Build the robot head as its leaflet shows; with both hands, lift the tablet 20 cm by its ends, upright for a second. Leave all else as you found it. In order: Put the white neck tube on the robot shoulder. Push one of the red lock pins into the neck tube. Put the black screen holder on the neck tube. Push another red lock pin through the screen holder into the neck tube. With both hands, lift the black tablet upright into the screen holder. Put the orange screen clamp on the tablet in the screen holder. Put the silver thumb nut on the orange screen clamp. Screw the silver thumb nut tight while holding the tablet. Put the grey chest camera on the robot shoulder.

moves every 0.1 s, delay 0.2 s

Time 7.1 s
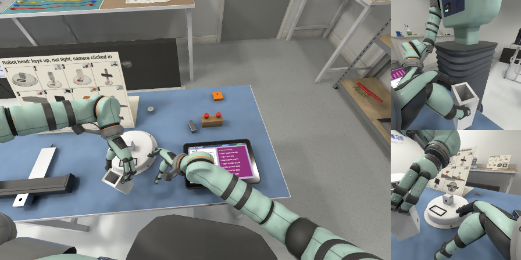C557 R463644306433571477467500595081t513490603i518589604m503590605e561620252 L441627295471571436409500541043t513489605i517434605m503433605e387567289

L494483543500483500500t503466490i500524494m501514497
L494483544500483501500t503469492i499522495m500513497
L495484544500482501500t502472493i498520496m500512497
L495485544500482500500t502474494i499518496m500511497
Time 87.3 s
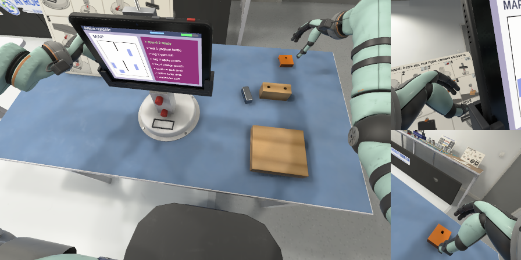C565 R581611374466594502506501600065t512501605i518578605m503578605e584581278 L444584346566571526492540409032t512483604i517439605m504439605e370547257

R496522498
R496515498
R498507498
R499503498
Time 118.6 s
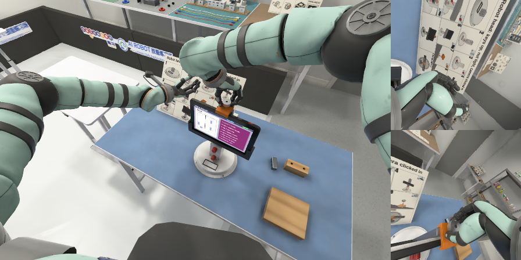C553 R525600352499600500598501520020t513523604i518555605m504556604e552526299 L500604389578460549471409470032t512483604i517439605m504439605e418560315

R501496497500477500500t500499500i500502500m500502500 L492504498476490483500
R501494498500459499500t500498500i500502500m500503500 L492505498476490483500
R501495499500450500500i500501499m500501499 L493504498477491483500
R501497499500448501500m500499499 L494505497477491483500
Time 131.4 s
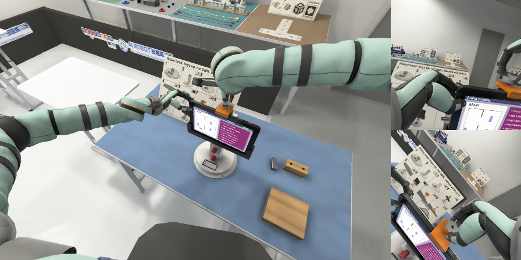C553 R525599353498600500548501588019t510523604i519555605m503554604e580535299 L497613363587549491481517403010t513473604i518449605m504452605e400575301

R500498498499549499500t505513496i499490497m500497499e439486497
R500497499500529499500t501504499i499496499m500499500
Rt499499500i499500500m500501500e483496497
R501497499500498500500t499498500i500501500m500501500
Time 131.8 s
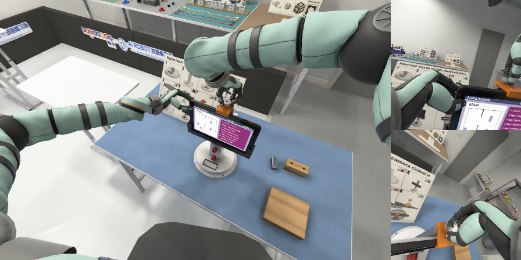C553 R526599352499600499596501528019t512523604i519556605m503554604e556527300 L497613363587548491481517403010t513473604i518449605m504452605e400575301

R501498499500490500500t500498500i501501500m500502500
R501498499500473500500t500497500i501501500m500502500
R501498498500457500500i500502499m500502499
R501499498500449500500m500502499
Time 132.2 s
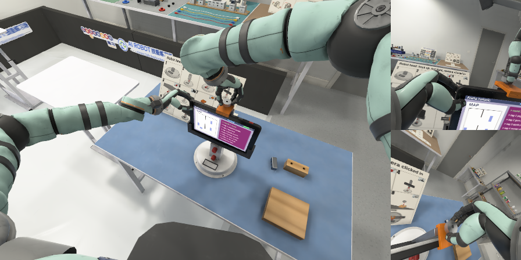C553 R525598353499600500596501527023t510521604i518558605m503556605e553524299 L498613363587548491481517403010t513473604i518449605m504452605e400575301

R502499498501448500500i500502500
R502498499501448500500i500500501
R501498499500448500500t501499500
R501499499500448501500m500501501
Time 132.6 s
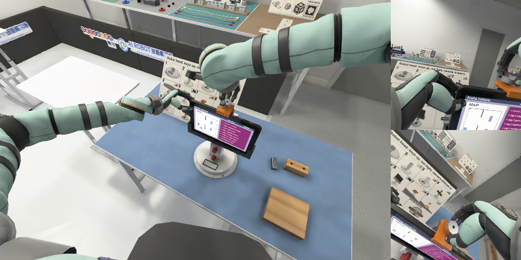C553 R525599352500600500553500585028t510519604i519560605m503559604e573524298 L498613363587548491481517403010t513473604i518449605m504452605e400575301

R502500499500448501500
R503499499500449501500t501499501i499500500
R503499499500450501500i499501500
R502499500500451501500t501500500 Lt498483494i499515494m500501500
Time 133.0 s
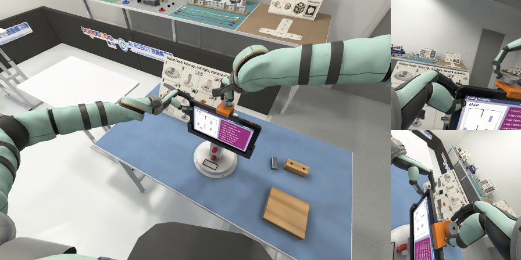C553 R525598352501600500476500597029t511519604i519560606m503560605e593533294 L497613363587548491481517403010t513473604i518449605m504452605e400575301

R501499500500451501500t501500500m500501500
R501499500499449501500
R500499499499448501500
R500499498499447501500
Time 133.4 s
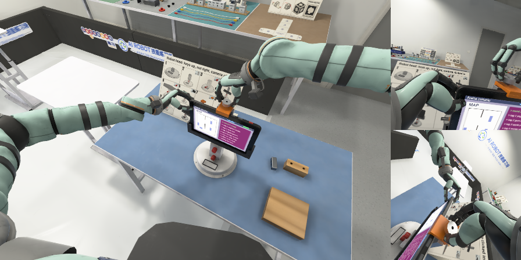C553 R525598352501600501415500553030t512518604i518560606m503560605e599543292 L497612363587548491481517403010t513473604i517449605m503451605e400575301

R500499498499449500500t500502500i500497500m500499500
R499499498500465500500t500505500i500494500m500495500e460511513
R499499498500486500500i500494500
R501500497499500500500t500505500m500495500
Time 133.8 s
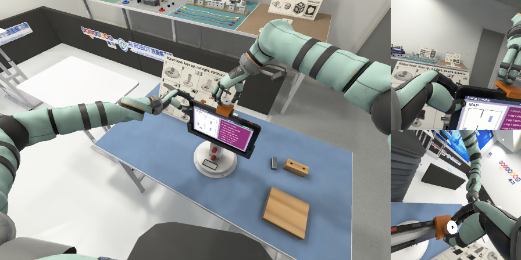C553 R525598353500600501403500476030t512518604i518560606m503561605e585553298 L497612363587548491481517403010t512473604i517449605m503451605e399575301

R502499497499508500500t500503499i500497499m501500500e504507498
R501499498499524500500t501510498i500493498m500499499
R501500499500542500500t503517495i500489496m500497498
R502499498500550500500t504519494i499488496m500496498
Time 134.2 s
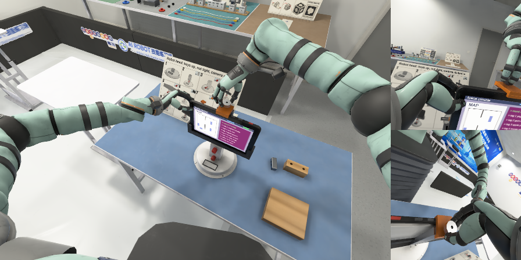C553 R525599353500600501405500470022t512521605i518556606m503556605e582557299 L497613363587548491480517403010t512473604i517449605m503451605e400575301

R501498497500552501500t504519494i499487496m500496499
R500498498500553501500i499486496
R500499498500553501500t505518495
R499499498500553501500
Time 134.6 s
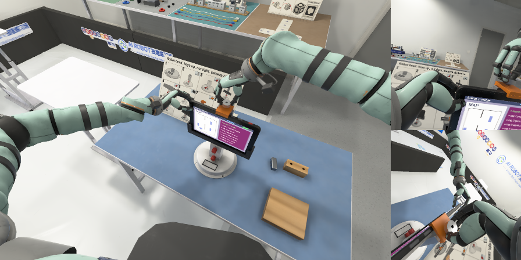C553 R525599353501600500408501539019t511523604i518555605m503554604e597554293 L497613363587548491480517403010t512473604i517449605m503451604e399575301

R500499498500553501500
R500499499501553500500
R500499499501553499500
R500499499500553500500
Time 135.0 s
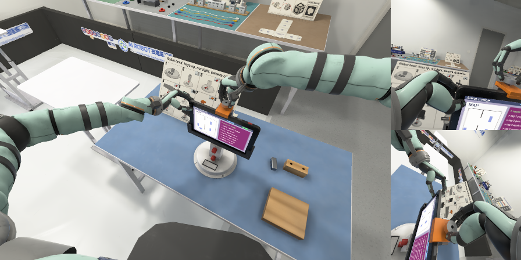C553 R525599353499600499465501594019t510523604i519555606m503554604e597543293 L497613363587548491481517403010t512473604i517449605m503451605e400575301

R499499499500553500500e452480514
R499498499500553499500t507518494e444475511 Le502501502
R500498499500553498500
R500498499500553499500
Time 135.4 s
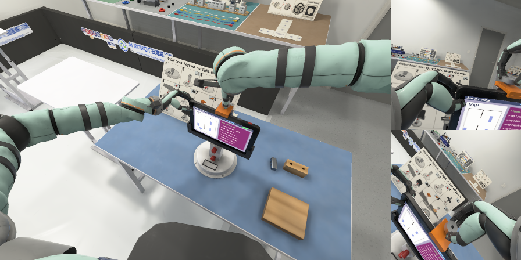C553 R525599353498600500544501590019t510523604i519555606m503554604e581535299 L497613363587548491481517403010t512472604i517449605m503451605e400575301

R500499498499552499500e439488498
R500498499500535499500e451488495
R500497500501514500500
Ri498484495
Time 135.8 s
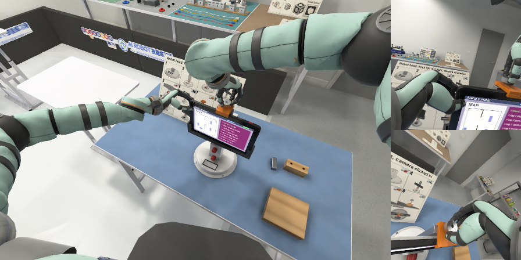C553 R526599352499600500595501531019t512524604i519556606m503554604e557527300 L497613363587548491481517403010t512472604i517449605m503451605e400575302

hold
hold
Rt504513496i499488496
R500498499500498500500t501504499i500496499m500499500
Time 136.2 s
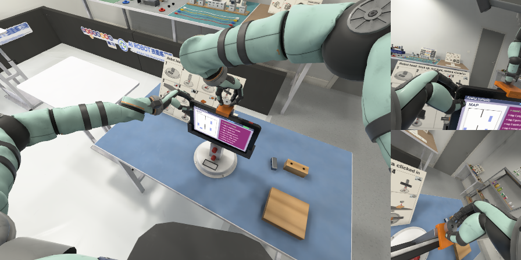C553 R526599352499600500598501519019t512524604i518556606m503554604e552526299 L497613363587548491481517403010t512472604i517449605m503451604e400575301

R500498499500496500500t500499500i501500500m500501500
R501498499500491500500t500499500i501501500m500502500
R501498499500473500500t500498500i500501500m500502500
R501498499500456500500t500498500i500502500m500502500
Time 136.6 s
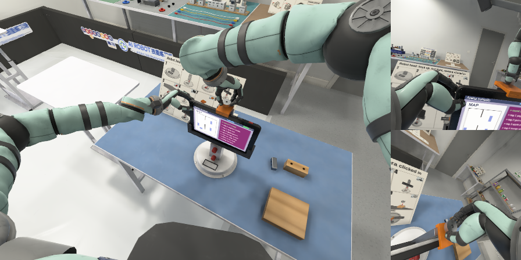C553 R525599352499600500597500522021t513523604i518558606m503555605e552526299 L497613363587548491481517403010t512472604i517449605m503451604e400575301

R502498499500450500500t500496500i500503500m500503500
R501499499500448500500m500503500
R501499499500448501500t500498500m500502500
R502499499500448501500
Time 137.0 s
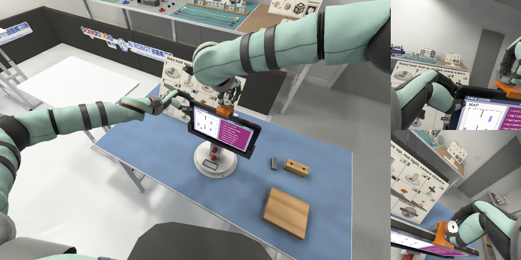C553 R525599353500600500569500572026t513520604i518560606m503558605e567524299 L498613363587548491480517403010t512472604i517449605m503451604e400575301

R502499498500448501500i500500499e546520489
R502499498500448501500i500499499m501501500
R502499499500449501500
R502499500500450501500
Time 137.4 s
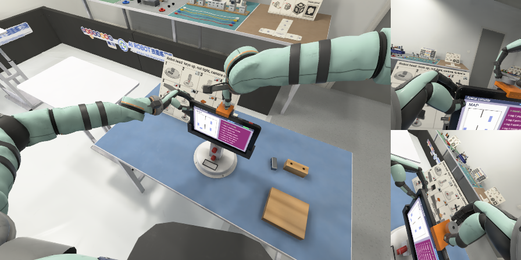C553 R525599352500600499496501600030t512519604i518562606m503560605e589531295 L497613363587548491481517403010t512472604i517449605m503451604e400575301

R502499500500450501500
R502499500500450501500
R501499500500450501500
R500499499499449501500
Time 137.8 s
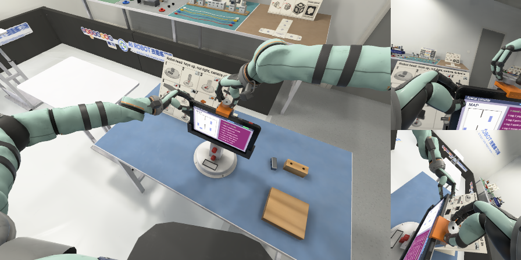C553 R525599352501600500426501567030t512518604i518561605m504561605e598540292 L497613363587548491481517403010t512472604i517449605m503451604e400575302

R500499499499448501500
R499499499499449501500t500501500i500499500m500499500
R499499498499465500500t500504500i500496500m500496500e460511512
R500499497500486500500
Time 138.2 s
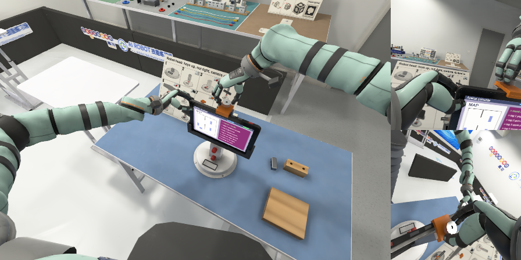C553 R525599353500600501400500496030t512518604i518561605m504561605e590553296 L497613363587548491481517403010t512472604i517449605m503451604e399575301

R501500497500500500500t500504500i500495500m500496500
R502499497499507499500t500498500i500496500m500496500e503507498
R501499498499524499500t500503499i500498499m500501500
R501500499500542500500t501511497i499495498m500499499
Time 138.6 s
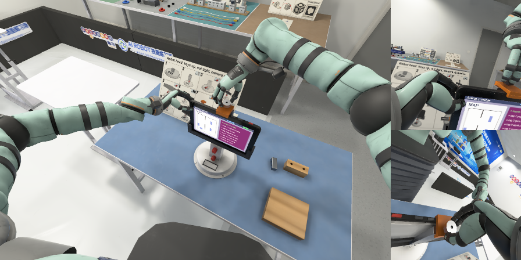C553 R525599353499600501406500466024t513521604i518557605m504557605e582556299 L498613363587548491480517403010t512472604i517449605m503451605e400575301

R502498498500550500500t502519495i499491497m500497499
R502498498500553501500t503518495i499490497m500496499
R500498498501553501500t504517495i499489497m500496499
R499498498501553501500t504517495i499488497m500496499
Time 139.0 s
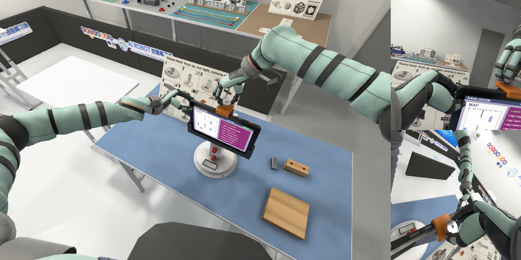C553 R525599352501600500402501520021t511522604i518556605m504555604e594556294 L497613363587548491480517403010t512472604i517449605m503451605e400575301

R499498498500552501500
R500498498500552501500
R500498499501553501500
R500498499501553500500
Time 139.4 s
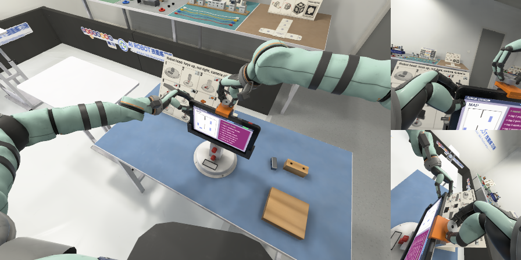C553 R525599352500600499447501585020t511523604i517556605m504554604e599545292 L497613363587548491481517403010t512472604i517449605m503451605e399575301

R500498499500553499500
R500498499500553499500e449478515
R499498499500553499500e444475511 Le502501501
R500498499500553499500
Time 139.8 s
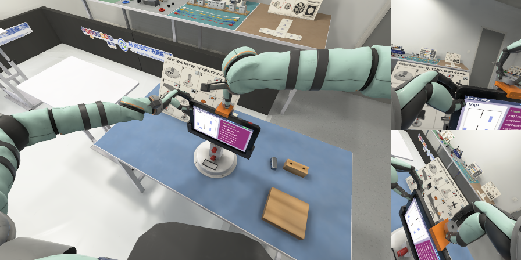C553 R525599352499600500525501597019t511523604i517556605m504554604e586538297 L497613363587548491481517403010t512472604i517449605m503451605e399575301

R501498499500553499500
R501499498499552499500t504515496i500489497e437486498
R500498499500534499500t502506499i500496499m500499500e451487495
Rt499500500i500501500m500501500
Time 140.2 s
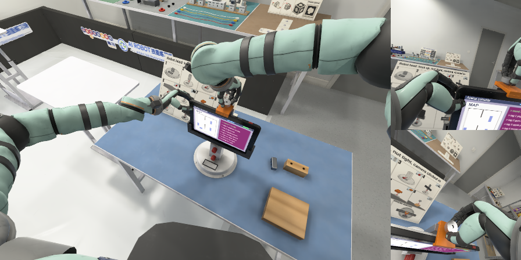C553 R526599352499600500592501540019t511523604i517556605m504554604e556527300 L497613363587548491481517403010t512472604i517449605m503451605e400575302

R501497499500499500500t500499500m500501500
R502497499500493500500t500498500i500501500m500501500
R502498499500478500500t500497500i500501500m500502500
R501499498500459500500t500497500i500503500m500503500
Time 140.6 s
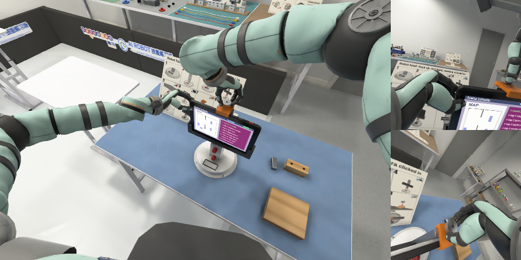C553 R526599353500600501598500522022t511522604i517558605m503556605e553526299 L498613363587548491481517403010t512472604i517449605m503451605e400575301

R501499498500450500500i500502500
R501498498500448500500
R502499498500448500500t501499500m500501500
R502499499500448500500m500501500
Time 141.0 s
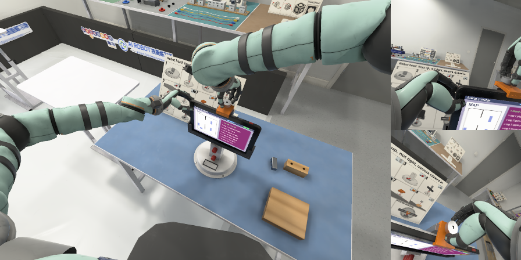C553 R525599353500600500572500569028t511519604i517560605m503559605e566524299 L498613363587548491480517403010t512472604i517449605m503451605e400575301

R501499499500448501500t502499500
R501499499500447501500m500501500e542518487
R502499499500448501500
R502499499500450501500
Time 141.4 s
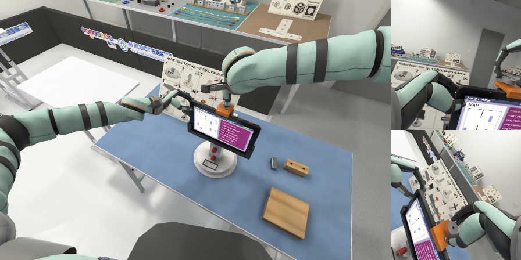C553 R525599352500600500500500600029t512518604i517560605m503560605e588531295 L497613363587548491481517403010t512472604i517449605m503451605e400575301

R502498500500451501500e515528496
R501499500500452501500e506540501
R501499499499451501500
R501499499499449501500
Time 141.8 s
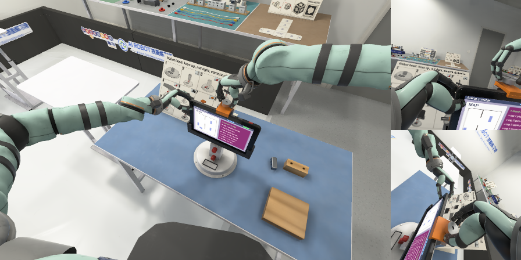C553 R525599352501600500430501571030t513518604i517560605m503561605e598539292 L497612363587548491481517403010t512472604i517449605m503451605e400575302

R500499499500448501500
R500499498500448500500
R500499498500459500500
R499499498499481500500 Lt499484494m500501501
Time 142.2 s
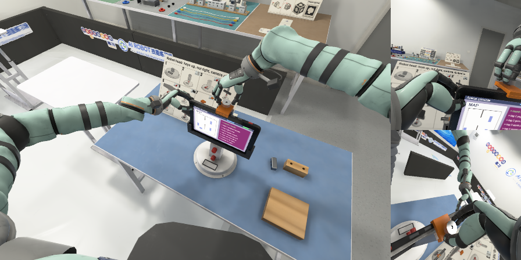C553 R525599353500600501400500501030t513518604i517560605m503561605e591553296 L497613363587548491481517403010t512472604i517449605m503451604e399575301

hold
R502498497500500500500
hold
hold
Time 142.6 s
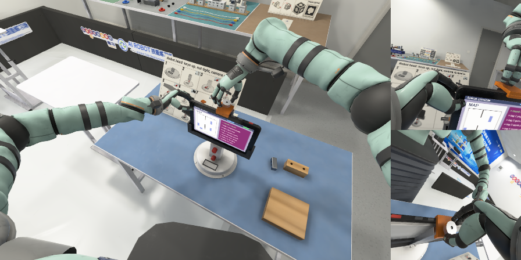C553 R525599352500600500406500465030t513518604i517560605m503561605e581555299 L498613363587548491481517403010t512472604i517449605m503451605e400575301

hold
R501499499500499500500t500502500i500497500m500498500
Rt500504500i500494500m500495500e495506501
R501499498500503500500
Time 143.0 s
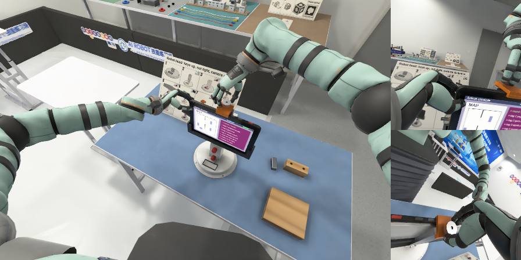C553 R525599352500600500406500465030t513518604i517560605m503561605e581555299 L497613363587548491481517403010t512472604i517449605m503451605e400575301

R501499498500510500500t500504500i500496500m500495500
R502499498500528500500i500497499m500500499e526506491
R502499498500545500500t502510498i500493498m500499499
R502498498500551500500t503517495i500489496m500497498
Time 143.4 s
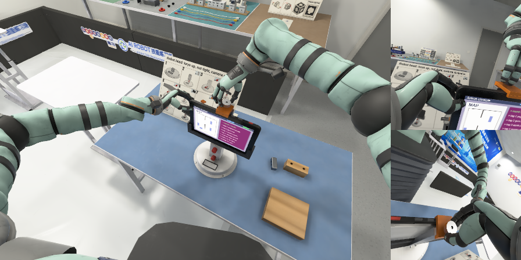C553 R525599353500600500404500471023t512520604i518556606m503556605e583556299 L497613363587548491481517403010t512472604i517449605m503451605e400575301

R501498498500552501500t503518495i499489496
R500498498501553501500t504518495i499486496m500495499
R500498498501553501500
R500498498500552501500
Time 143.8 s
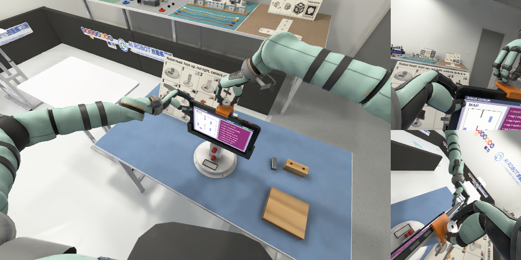C553 R525599353501600500410501543020t511522604i518555605m503554604e598553292 L497613363587548491481517403010t512472604i517449605m503451605e399575301

R500498498500553501500
R500499499501553500500
R500499499501553500500
R500498499500553500500
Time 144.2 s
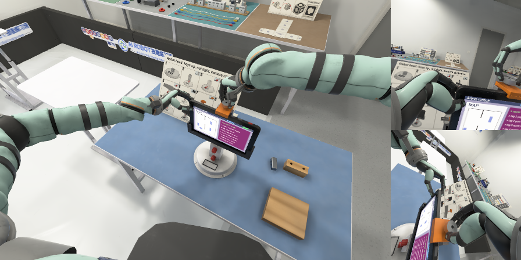C553 R525599352499600499469501595019t511522604i518555606m503553604e597543293 L497613363587548491481517403010t512472604i517449605m503451605e400575301

R500498499500553499500e449478514
R500498499500553498500
R500498499500553499500
R500498499500553499500
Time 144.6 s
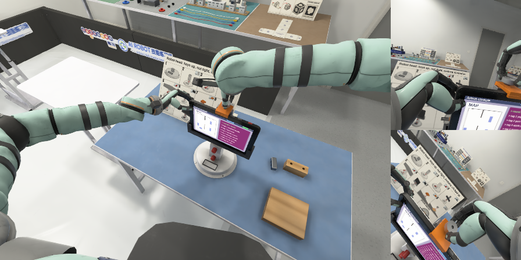C553 R525600353498600500548501588019t511522604i518555606m503553604e580535299 L497613363587548491481517403010t512472604i517449605m503451605e400575301

R500499498499549499500t504513496i499490496m500498499e438485497
R500498499500530499500t501505499i500496499m500499500e455484493
R499496500501509500500t500499500i500501500m500501500
R501497499501498500500t500498500i500501500m500501500
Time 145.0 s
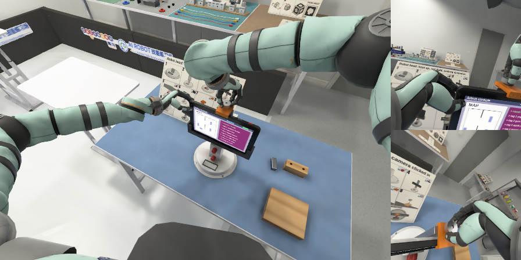C553 R526600352499600499596501528019t511522604i518555606m503553604e556528300 L497613363587548491481517403010t512472604i517449605m503451605e400575302

R502498499500490500500t500498500i500501500m500501500
R502498499500473500500t500497500i500501500m500502500
R501499498500457500500t500496500i500503500m500503500
R501498498500450500500t500498500m500503500
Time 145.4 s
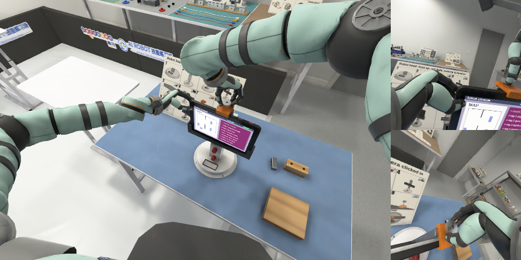C553 R525599353499600500596501527024t511521604i518558606m503556605e553525299 L498613363587548491481517403010t512472604i517449605m503451605e400575301

R501498499501448500500
R501499499501448500500i500502500
R502499499500448500500t501500500i500501499m500501500
R502499499500448501500
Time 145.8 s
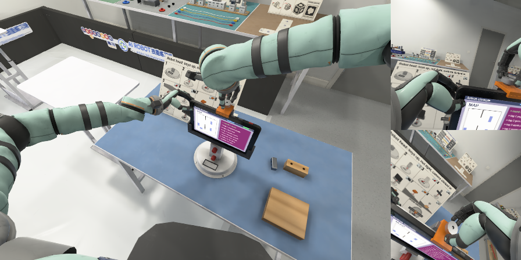C553 R525599353500600500554500584029t511518604i518560606m503559605e573525298 L498613363587548491481517403010t512472604i517449605m503451605e400575302

R502499498500448501500
R502499498500449501500t501500500m501501500
R502499500500450501500i500499500
R502499501500451501500e511529498
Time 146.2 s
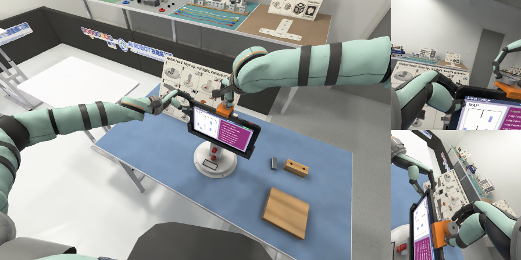C553 R525599352501600500466500594030t512518604i518561605m503560605e596535293 L497613363587548491481517403010t512472604i517449605m503451605e400575301

R501499500500452501500e503538502
R501499499499451501500
R501499499499449501500
R500499499499448501500
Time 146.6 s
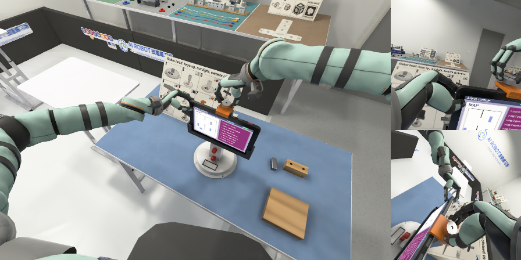C553 R525599353501600501416500554030t512518604i518560605m504560605e599545292 L497613363587548491481517403010t512472604i517449605m503451605e400575302

R500499498499448500500
R499499497500463500500t500504501i500496501m500496501
R499499498500484500500e479507505
R501499498500499500500i500496500m500495500
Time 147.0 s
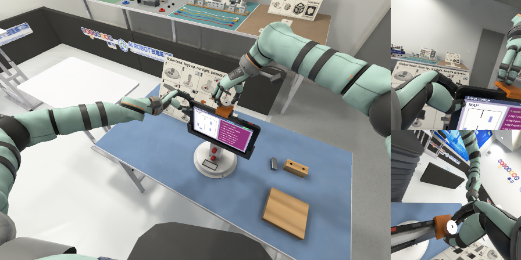C553 R525599353500600501403500477030t512518604i518560605m504560605e585555298 L497613363587548491481517403010t512472604i517449605m503451605e400575301

R502499497500507500500t500502499i500499499m500499499
R502498498499522499500t501507498i500496499m500499499e519507492
R502499499499541499500t502511497i499494498m500498499
R501498498500550500500t502511497i499493498
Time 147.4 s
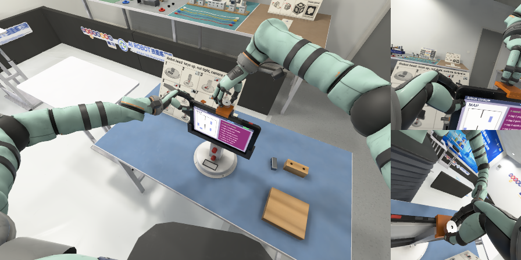C553 R525599353500600501404500473023t512520605i518557605m504556605e585558298 L497613363587548491481517403010t512472604i517449605m503451605e400575301

R501498498501552501500t502512497i499492498m500497499
R501498498501553501500t503514496i500491497e522474490
R500498498500553501500t503516496i500489497m500497499
R499498498500552501500t503517495
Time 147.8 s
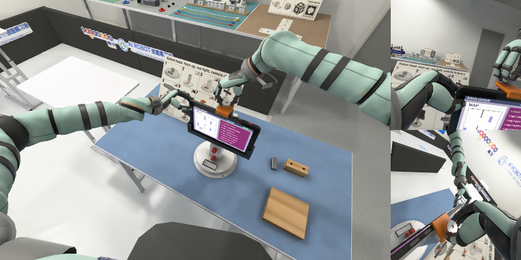C553 R525599353501600500407501538020t511522604i518556605m504555604e597555293 L497613363587548491481517403010t512472604i517449605m503451605e399575301

R500498498501552501500
R500498499501553501500t504518495i499488497m500495499
R500498500500553500500i499487496
R500498499500553499500
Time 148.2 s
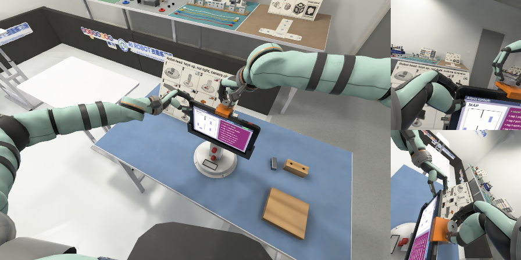C553 R525599352500600499463500593019t510523604i518556605m504555604e598543293 L497613363587548491481517403010t512472604i517449605m503451605e400575301

R500498499500553499500
R500498499500553499500e445477511 Le502501501
R500498499500553499500t506518495
R500498499500553499500
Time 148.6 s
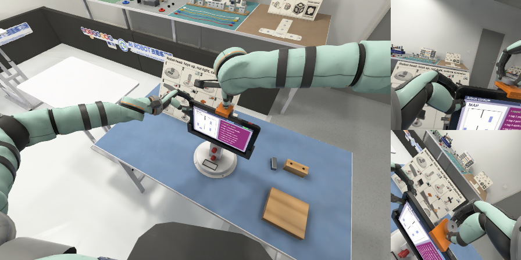C553 R525599353498600499542501591019t510523604i519555605m504554605e582536299 L497613363587548491481517403010t512472604i517449605m503451605e400575301

R500499498499552498500e438487498
R500497499500537499500e448486495
R500496500501516500500
R501497499
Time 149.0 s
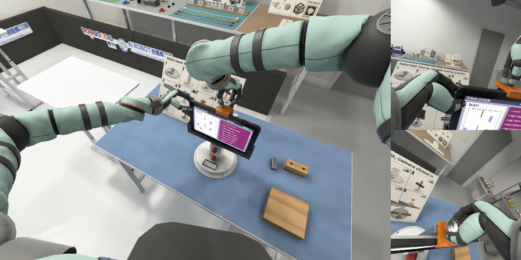C553 R526600352499600499595501533019t511523604i519555605m504554605e557528300 L497613363587548491481517403010t512472604i517449605m503451605e400575302

hold
hold
hold
R500497499500499499500t504513496i499490497m500496498
